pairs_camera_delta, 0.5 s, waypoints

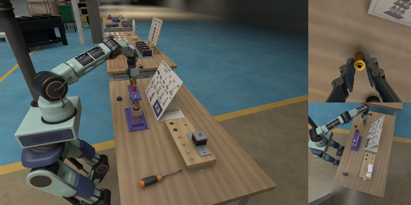R -170 -116 1411, -1 85 53, 70 38 -60, 22. Base. Camera 699, 0 -85 -53

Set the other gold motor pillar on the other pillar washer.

position x=+1 y=-11 z=-8 rotation rx=+0.0 ry=-1.3 rz=-0.8 grip=-11
